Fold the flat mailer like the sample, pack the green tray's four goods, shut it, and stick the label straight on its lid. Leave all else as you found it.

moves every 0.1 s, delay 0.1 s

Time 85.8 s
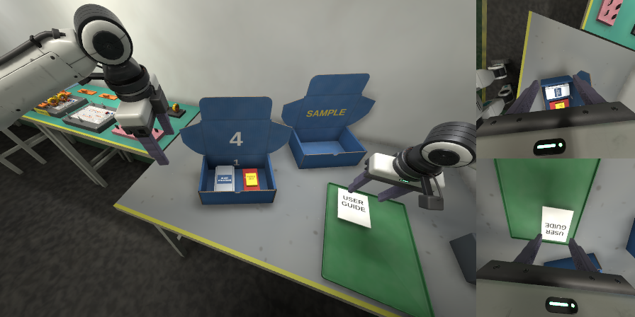C547 R597616327509597524407499538070e636535252 L453582342500598518493482598090e393540291 E500547

hold
hold
hold
hold
R499499500
hold
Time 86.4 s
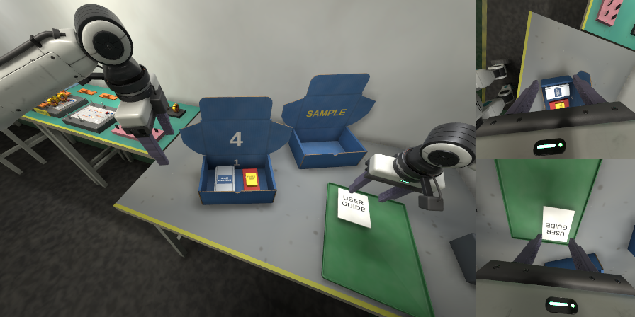C547 R598616327510597524407500538070e636535252 L453582342500598518493482598090e394540291 E500547

R499500500
hold
hold
R500515500500500500540e498499503
R500530500500500500540
R500535500500500500540
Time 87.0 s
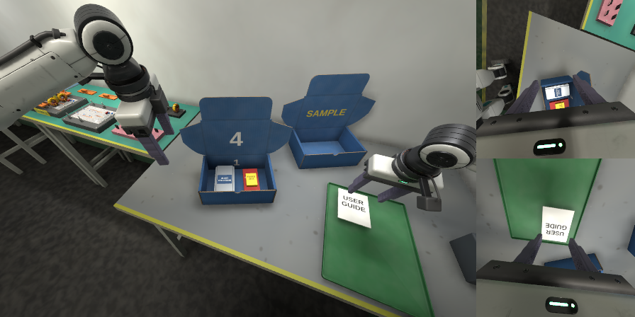C547 R598618327510597524407500538070e636535253 L453582342500598518493482598090e394540291 E500547

R500533499500500500538
R500525500
R501516500
R501512500
R501511500
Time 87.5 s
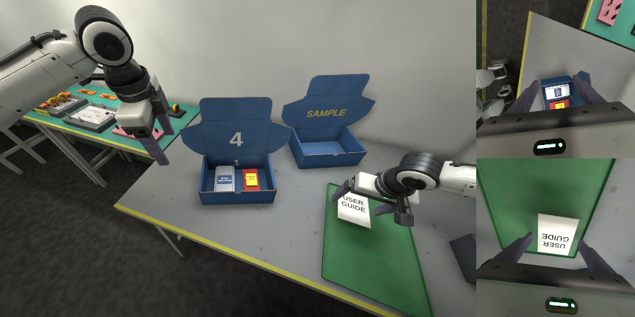C547 R598633327510597524407500538118e635538257 L453583342500598518493482598090e394540291 E500547

R500507500
R500502500
hold
hold
R500500500500500500474
hold
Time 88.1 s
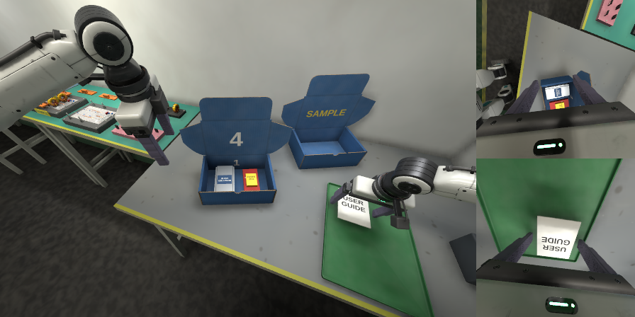C547 R598637327510597524407500538118e634539258 L453583342500598518493482598090e394540291 E500547

hold
hold
hold
R500500500500500500497
R500485501
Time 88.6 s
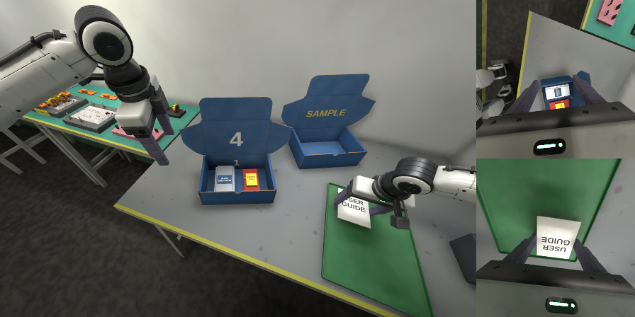C547 R598637327510597524407500538095e634539258 L453583342500598518493482598090e394540291 E500547

R499458501
R491442502500499500500e503485492 Le499500500
R477443505500497500500
R461457510499495500500
R446477513499493500500
